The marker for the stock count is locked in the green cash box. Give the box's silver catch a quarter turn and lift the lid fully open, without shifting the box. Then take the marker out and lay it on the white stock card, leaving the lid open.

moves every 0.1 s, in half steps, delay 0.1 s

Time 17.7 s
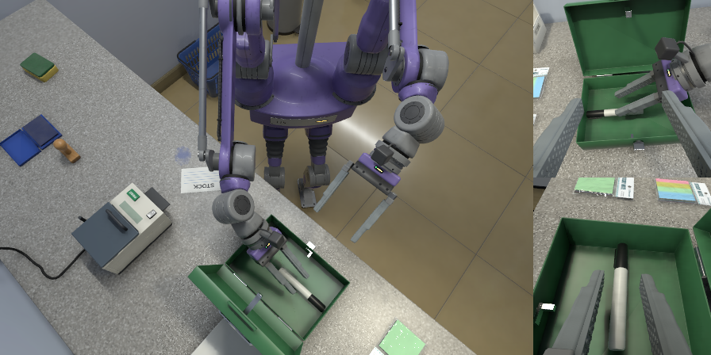C566 R522708274560557444432500426036e487622395 L534662297444555438426500567080e577611439

R509532493
R504522499
R500514500
hold
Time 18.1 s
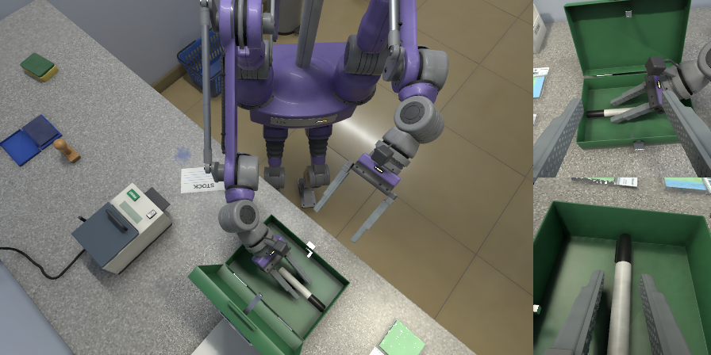C566 R523714273561557445433500426036e488624392 L534662297444555438426500567080e577611439

R500502500
R500500500500500500473
hold
hold
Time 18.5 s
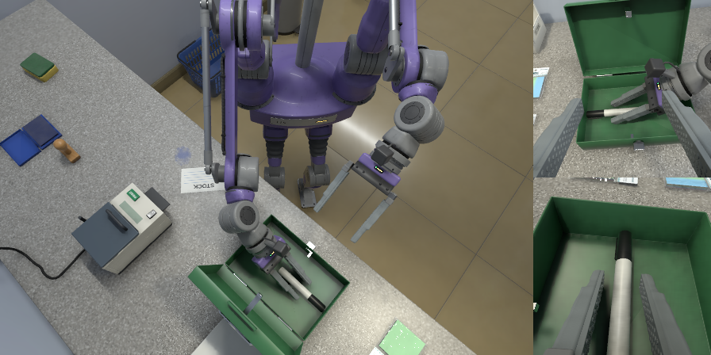C566 R523715273561557445433500426036e487624392 L534662297444555438426500567080e577611439

hold
hold
hold
R500498500
R500486500
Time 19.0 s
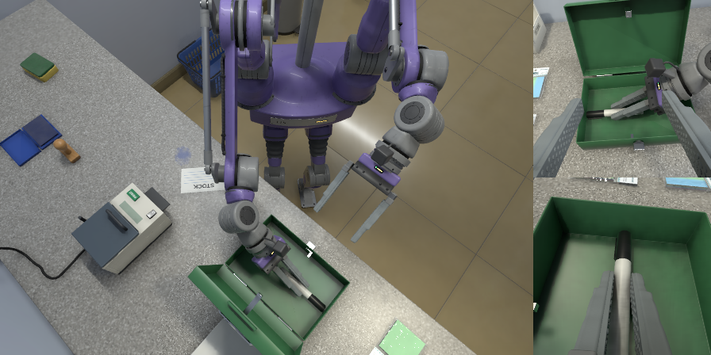C566 R523715273561557445433500426016e487624392 L534662297444555438426500567080e577611439

R498472502
R495458503
R495446505
R495438503
